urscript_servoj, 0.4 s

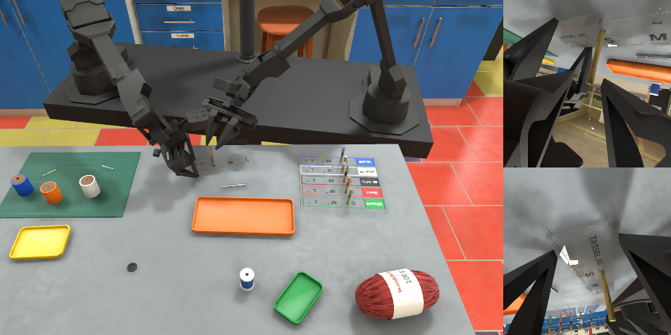R joints 43 40 71 29 64 -83, 403 -34 17, -19 42 -89, -92 -40 0, 60. L joints 71 26 104 -91 41 120, 364 9 67, 81 -34 -47, 38 93 -2, 27. Camera 1058 223 715, -69 -11 -72, -16 99 0
servoj([0.7447, 0.6922, 1.2348, 0.5026, 1.1089, -1.4434]) # right
rq_move(23) # right
servoj([1.2317, 0.4497, 1.8115, -1.5926, 0.7140, 2.0982]) # left
rq_move(150) # left

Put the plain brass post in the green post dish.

servoj([0.7452, 0.6928, 1.2375, 0.5048, 1.1028, -1.4440]) # right
rq_move(121) # right
servoj([1.2173, 0.4691, 1.8027, -1.6144, 0.7139, 2.1007]) # left
